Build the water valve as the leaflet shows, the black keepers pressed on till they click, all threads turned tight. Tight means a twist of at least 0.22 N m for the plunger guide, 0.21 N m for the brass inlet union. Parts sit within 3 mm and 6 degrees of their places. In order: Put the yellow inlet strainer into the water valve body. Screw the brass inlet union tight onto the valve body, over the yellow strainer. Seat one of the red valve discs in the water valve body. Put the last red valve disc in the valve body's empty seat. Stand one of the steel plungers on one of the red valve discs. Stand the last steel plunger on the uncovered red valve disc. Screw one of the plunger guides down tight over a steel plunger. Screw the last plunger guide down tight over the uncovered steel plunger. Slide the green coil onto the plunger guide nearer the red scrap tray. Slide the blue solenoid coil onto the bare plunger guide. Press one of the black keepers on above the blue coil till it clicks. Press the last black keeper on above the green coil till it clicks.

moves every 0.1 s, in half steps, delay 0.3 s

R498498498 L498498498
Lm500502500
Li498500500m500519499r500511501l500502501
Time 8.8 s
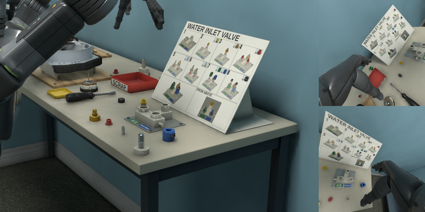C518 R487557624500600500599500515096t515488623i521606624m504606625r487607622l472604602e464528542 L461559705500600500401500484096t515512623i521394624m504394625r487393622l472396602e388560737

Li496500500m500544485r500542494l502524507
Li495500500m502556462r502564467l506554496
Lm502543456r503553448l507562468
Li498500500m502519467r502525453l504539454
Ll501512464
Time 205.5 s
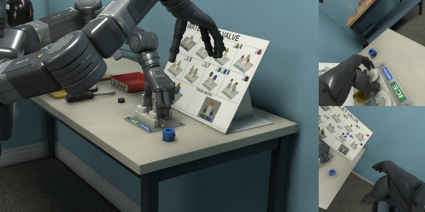C518 R523565567500600500585500552096t515488623i521606624m504606625r487607622l472604602e461554498 L501625632500600500449500586048t516485624i524422625m506422625r490460566l478461560e442562713

L498504502500502500500
Lt500495500i500504500m500505500
L498504500500504500500i500504500m500505500
L498504500500506500500t500495500i500504500
L498504500498508500500i500501500m500499500
L498504502498514498500t500495500i500498500
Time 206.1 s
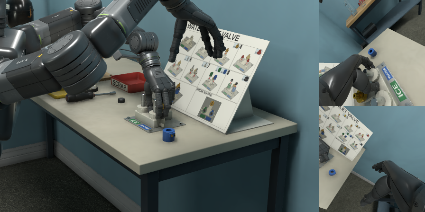C518 R523565567500600500585500552096t515488623i521606624m504606625r487607622l472604602e461554498 L501625632499600500450500586042t515483624i524426625m506426625r490460566l478461560e442562713

L496504504498518498500t499495500
L498504502500522500500t499495500
L498504502500522500500t499495500
L500504500498522500500t498500500
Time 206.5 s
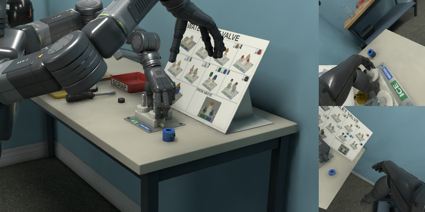C518 R523565566500600500585500552096t515488623i521606624m504606625r487607622l472604602e461554498 L501625632500600500455500589039t516481624i524428625m506427625r490460566l478461560e442564713

L500504502498522500500t499490498i499505499m500505499r500500499l501499499
L500504502500522498500t499479494i499511498m500510497r500500497l501499498e508510494
L500504502500522498500t500469490i498515497m499515495l501500497
L500504500498522500500r500500497l501500497
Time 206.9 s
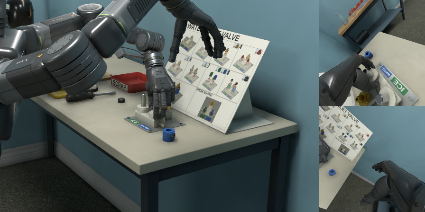C518 R523565567500600500585500552096t515488623i521606624m504606625r487607622l472604602e461554498 L500624632499600500469500595037t518479625i524426625m506426625r490460566l478461560e444568713

L498504500498524500500t499470490i498515497r500500497
L498504500500524500500t497470490r500500497l500500498
L498504500500522500500r500500497l500500498
L498504500500516500500
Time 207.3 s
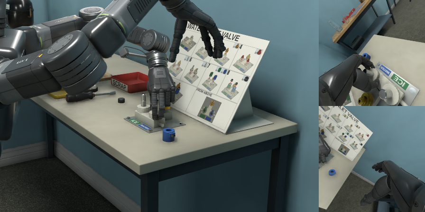C518 R523565567500600500585500552096t515488623i521606624m504606625r487607622l472604602e461554498 L501625632499600500484500599033t520476624i523428625m505429625r490460563l479461557e446570711

Lt495471490r500500497l500499498
hold
Lt494471490r500499498l500499498
hold
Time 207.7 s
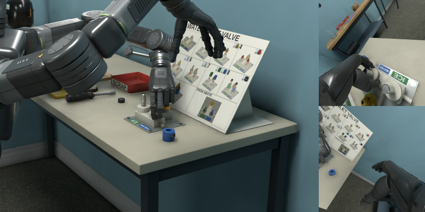C518 R523565567500600500585500552096t515488623i521606624m504606625r487607622l472604602e461554498 L501625632499600500498500600032t522476624i523428625m505429625r491460560l479461554e448572709

L498504500500510500500t493471490i500515496m501512496r499499499
L498504500500520500500t492471490r499499499l500499499
L498504500500526500500
L498504500500526498500
L496504500500518498500t491471490r500499499
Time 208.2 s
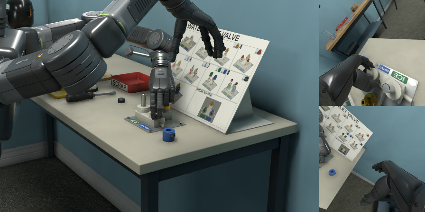C518 R523565567500600500585500552096t515488623i521606624m504606625r487607622l472604602e461554498 L501625632499600500500500600032t521476624i523428625m505429625r490459557l479460552e448573709

hold
hold
L498504500t494482495i499509498m501508497
Lt499497500i500501500m500501500
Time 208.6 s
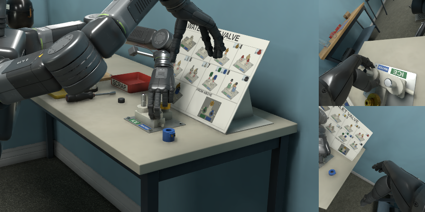C518 R523565567500600500585500552096t515488623i521606624m504606625r487607622l472604602e461554498 L501625632500600500515500599032t521476624i524428625m505429625r490458557l478459551e450574707

Lt500501500i500499500m500499500
Lt500501500i500499500m500498500
Lt499502500i500498500m500498500
Lt499502500i500497500m500497500
Lt497506500i500495500m500495500r500502502l500501501
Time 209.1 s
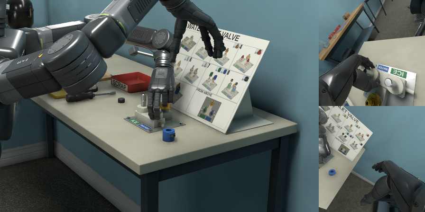C518 R523565567500600500585500552096t515488623i521606624m504606625r487607622l472604602e461554498 L501625632500600500516500599035t522478624i524427625m505428625r490458556l478459551e450574706

Lt495507500i500497500m501497500r500501504l500501503
L498502502t493508500i500499500m501498500
Lt492507500r500501507l501501506
L498498502t493506500r500501505l501501504e502494498
L500486502t494505501r500500504l500500503
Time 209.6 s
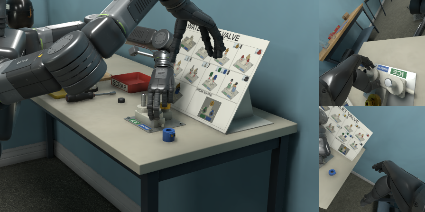C518 R523565566500600500585500552096t515488623i521606624m504606625r487607622l472604602e461554498 L501625632500600500516500599042t521480624i524423625m505423625r490459558l478459552e450574706

L500462502t496503501r500500502l500500502
L498426502t501498500r500500502
L488410514t503496500e490460504
L467420549t504496500e465460533
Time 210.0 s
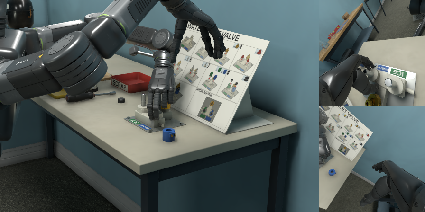C518 R523565566500600500585500552096t515488623i521606624m504606625r487607622l472604602e461554498 L501624632500600500516500599049t512487624i524423625m506423625r490460564l479460558e450573706

L446444583
L438466607
L441482617
L447492621e421508562
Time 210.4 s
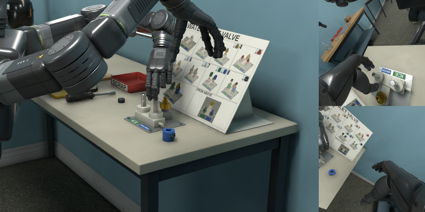C518 R523565566500600500585500552096t515488623i521606624m504606625r487607622l472604602e461554498 L498608636500600500516500599047t514485624i524423625m506423625r490460566l478460559e447566709

L453498623500496502500
L463500625500482502500
L475504629502466502500
L487506628502454502500e417514536
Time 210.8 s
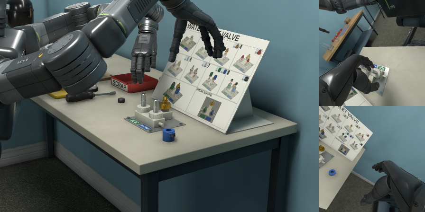C518 R523565567500600500585500552096t515488623i521606624m504606625r487607622l472604602e461554498 L486604660501600499516500599046t515484624i524423625m506423625r490460566l478460559e430567724

L499508630502446500500e423512528
L511510628500438500500e438512519
L523512626502434500500
L533514621502430500500
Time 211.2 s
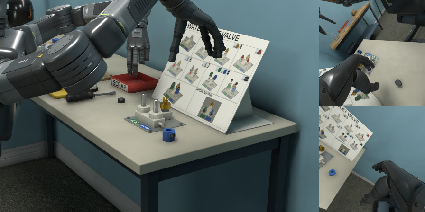C518 R523565567500600500585500552096t515488623i521606624m504606625r487607622l472604602e461554498 L481604683500600500499500600046t515484624i524423625m506423625r490460566l478460559e412571734

L545516619502428500500
L557518615502426500500
L562520607502428500500
L566526601502426500500e528494493
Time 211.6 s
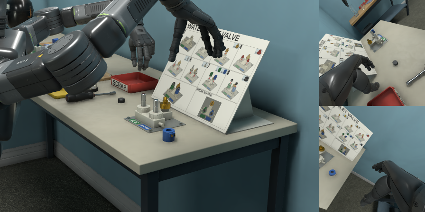C518 R523565567500600500585500552096t515488623i521606624m504606625r487607622l472604602e462554498 L486607714500600499449500586046t515484624i524423625m506423625r490460566l478460559e401573737

L566528591502430500500e534492489
L553528567502442498500
L539528543502456498500
L522526522502468500500
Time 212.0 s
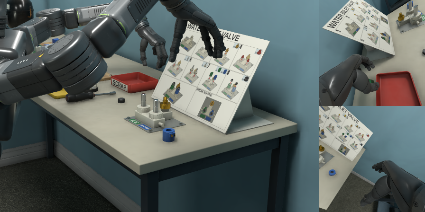C518 R523565567500600500585500552096t515488623i521606624m504606625r487607622l472604602e462554498 L496611735499600499416500554046t515484624i524423625m506423625r490460566l478460559e404574737

L512518508502480500500
L504508500502490498500
hold
hold
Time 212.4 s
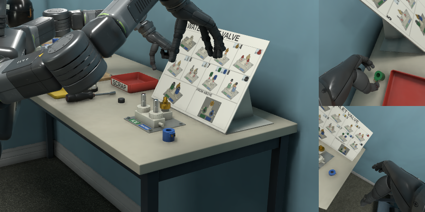C518 R523565567500600500585500552096t515488623i521606624m504606625r487607622l472604602e461554498 L507619749499600499401499515046t515484624i524423625m506423625r490460566l478460559e409574735

hold
hold
L500496496
L502496494
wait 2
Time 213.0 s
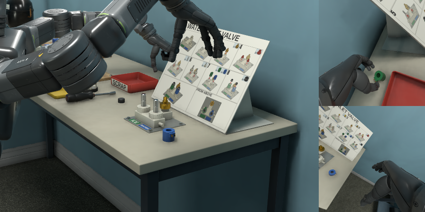C518 R523565567500600500585500552096t515488623i521606624m504606625r487607622l472604602e461554498 L508620749500600499401500510046t515484624i524423625m506423625r490460566l478460559e409574735

hold
L498508494502500500500
L498520490
L496530492
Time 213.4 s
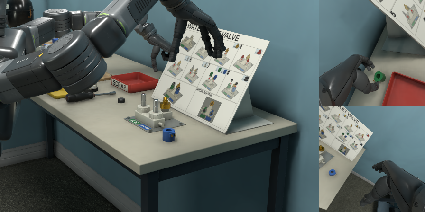C518 R523565567500600500585500552096t515488623i521606624m504606625r487607622l472604602e461554498 L508620749500600499401500511046t515484624i524423625m506423625r490460566l478460559e409574735

L498534496500500500500
L498530498
L498520498
L498508498
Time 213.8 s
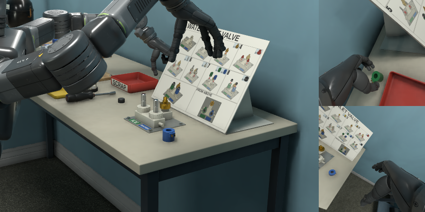C518 R523565567500600500585500552096t515488623i521606624m504606625r487607622l472604602e461554498 L508624748500600500401500511046t515484624i524423625m506423625r490460566l478460559e408575736

hold
hold
Lt500497500i500502500m500502500
Lt500495500i500504500m500504500
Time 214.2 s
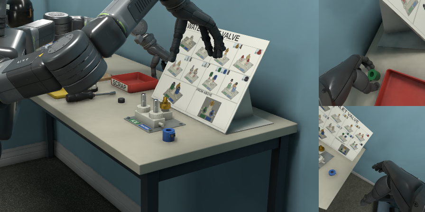C518 R523565567500600500585500552096t515488623i521606624m504606625r487607622l472604602e461554498 L508630748500600500401500511046t515484624i524423625m506423625r490460566l478460559e409577736

Li500504500m500504500
Lt500495500i500504500m500504500
Lt500496500i500504500m500504500
Lt500496500i500504500m500504500
Lt500496500i500504500m500504500
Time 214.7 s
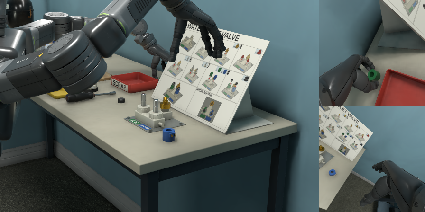C518 R523565567500600500585500552096t515488623i521606624m504606625r487607622l472604602e461554498 L508629748500600500401500511038t515480624i524427625m506427625r490460566l478460559e409577736

Lt500496500i500504500m500504500
Lt499500500i500504500m500504500
Lt500496499i500501500m500501500
Lt501489497i499503499m500503498r500500498l501500499
Lt502482495i499505498m500505497r500500497l501500497
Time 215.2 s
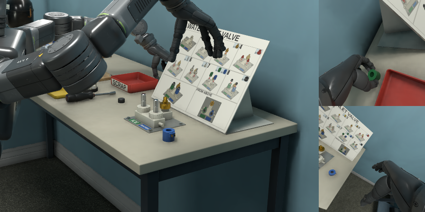C518 R523565567500600500585500552096t515488623i521606624m504606625r487607622l472604602e461554498 L508629748500600500401500511029t515476625i524431625m506431625r490460566l478460559e409577736

L498494498t502482495i499507498m500507497
L498484498t501484496i499509498m500508498r500500497
L498468496500502500500r500500497l500500498
L494442488500508500500l500500498e500480500
